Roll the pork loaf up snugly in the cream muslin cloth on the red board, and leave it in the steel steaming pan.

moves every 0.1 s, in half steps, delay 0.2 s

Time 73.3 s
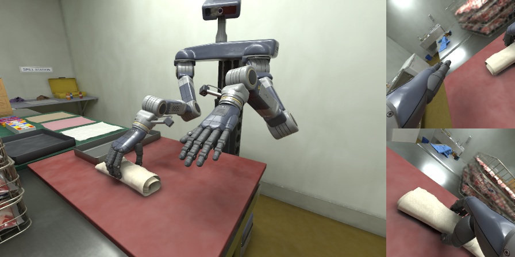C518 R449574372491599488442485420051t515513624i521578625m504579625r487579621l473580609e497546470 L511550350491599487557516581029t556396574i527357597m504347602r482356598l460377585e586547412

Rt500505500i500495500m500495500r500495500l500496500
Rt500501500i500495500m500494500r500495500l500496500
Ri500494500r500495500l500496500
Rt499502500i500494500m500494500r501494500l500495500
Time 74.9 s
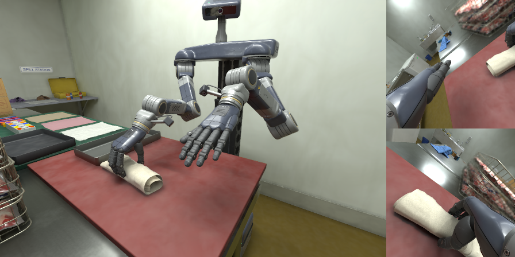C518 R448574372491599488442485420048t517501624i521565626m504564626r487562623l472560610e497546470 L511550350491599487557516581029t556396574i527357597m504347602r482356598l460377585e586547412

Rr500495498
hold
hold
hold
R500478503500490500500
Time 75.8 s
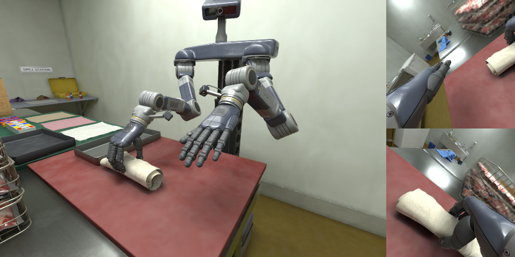C518 R449568372492599488451486414048t518502624i521565626m504564626r487562622l473560610e497545469 L511550350491599487557516581029t556396574i527357597m504347602r482356598l460377585e586547411

R494446523500466500500
R489462535500464500500
R488476545500464500500
R486488554500464500500
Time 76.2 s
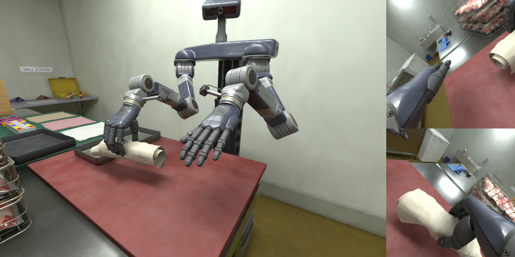C518 R448556374496599486470485406048t518502624i521565626m503564626r487562622l473560610e494541466 L511550350491599487557516581029t556396574i527357597m504347602r482356598l460377585e586547412

R485494558500464500500
R484498562500464500500
R486498561500462497500e475502502
R484498560501462498500
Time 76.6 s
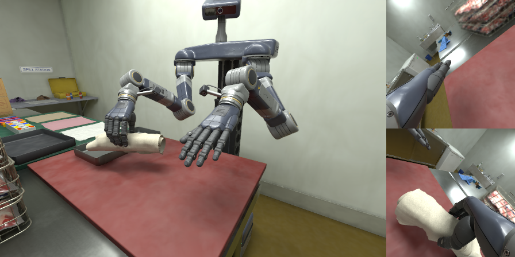C518 R445553386500599485501485401048t518502624i521565626m503564626r487562622l473560610e489543468 L511550350491599487557516581029t556396574i527357597m504347602r482356598l460377585e586547412

R484498560501464498500
R484498562500464500500
R484498562500464500500
R486498561501464498500
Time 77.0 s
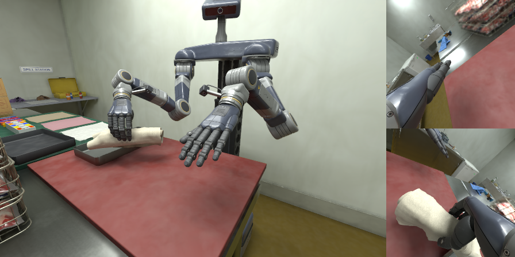C518 R442553399504599485528485405048t518502624i521565626m503564626r487562622l473560610e483544469 L511550350491599487557516581029t556396574i527357597m504347602r482356598l460377585e586547412

R485498558501464498500
R486498551500468500500
R487496547500472500500e464498509
R488494542500474500500e434518539
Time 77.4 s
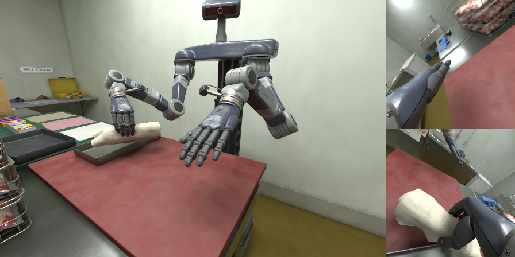C518 R439554411508599487552484416048t518502624i521565626m503564626r487562622l473559610e476545470 L511550350491599487557516581029t556396574i527357597m504347602r482356598l460377585e587547412

R488498542502476501500e407532568
R491502545503476500500e409526575
R491500545500472497500l500499500e414510572
R489498551500468497500e413496573 L500498503
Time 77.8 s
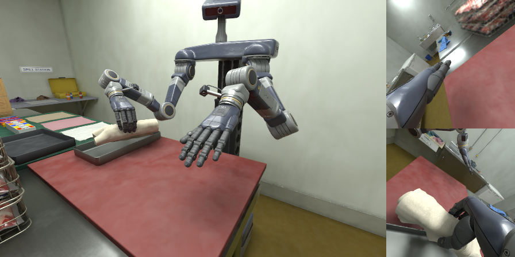C518 R436553420509599489568486428048t518502624i521565626m503564626r487562622l473559610e463548478 L511550350491599487557516581029t556396574i527357597m504347602r482356598l460377585e587547412

R491504552501468498500e425490568
R492512540501476498500e455494548
R495516525500486497500e478498526
R499508510
